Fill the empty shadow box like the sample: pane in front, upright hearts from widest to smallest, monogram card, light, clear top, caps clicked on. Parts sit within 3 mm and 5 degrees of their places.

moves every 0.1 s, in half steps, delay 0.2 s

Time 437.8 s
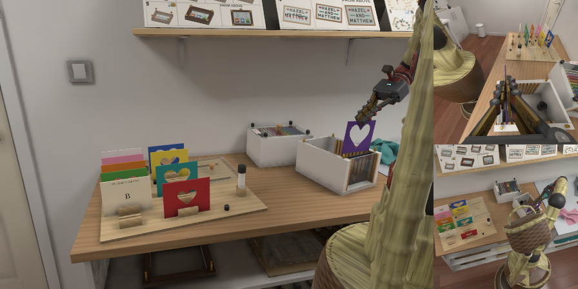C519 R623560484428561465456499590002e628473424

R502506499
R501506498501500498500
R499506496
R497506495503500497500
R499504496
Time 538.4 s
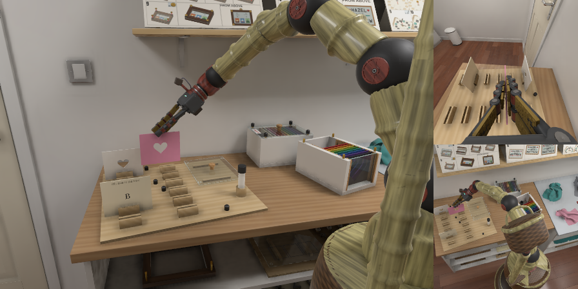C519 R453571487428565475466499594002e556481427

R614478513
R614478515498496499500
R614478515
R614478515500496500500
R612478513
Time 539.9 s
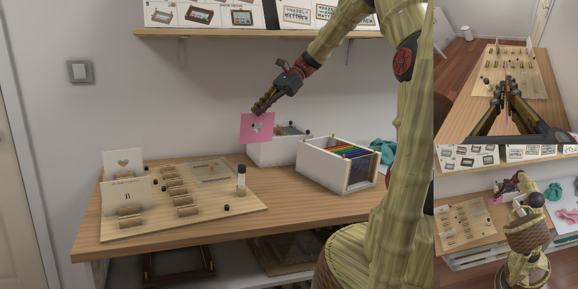C519 R539556498428563470460498592002e594468423

R612492513
R612496513498496499500
R612498513
R612502513
R612504513500498500500
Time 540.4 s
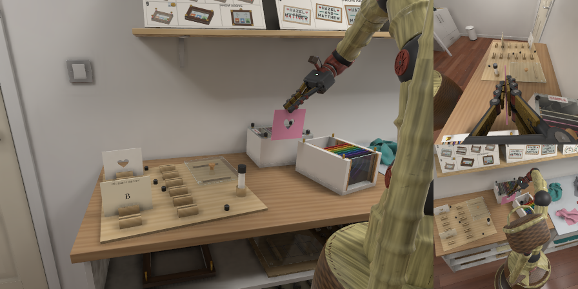C519 R569554502428561468458498591002e605470427

R612504513500496500500
R612506513
R609506512500498500500
R598506511499498502500
R575508507
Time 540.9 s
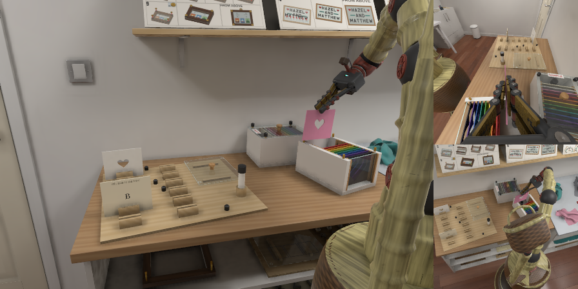C519 R598555506428561467457499590002e617476433

R547512504
R521508499
hold
hold
hold
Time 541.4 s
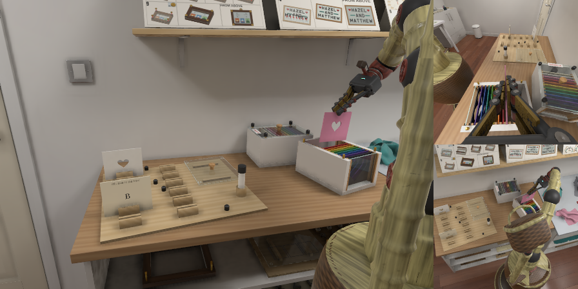C519 R612558507428560466456498590002e626482438

hold
hold
R497498497
hold
hold
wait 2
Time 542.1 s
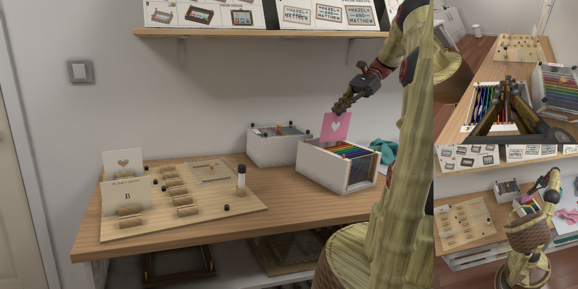C519 R612558507428560466456498590002e626482438

R499500498
R497504497
R497508497
R499508496
R501506496
R501506498
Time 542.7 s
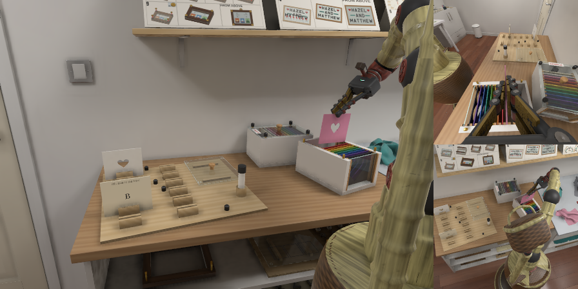C519 R612559507428560466456498590002e626482439

R502506501
R502506499
R501504498501498498500
R499504496
R497506497501500496500
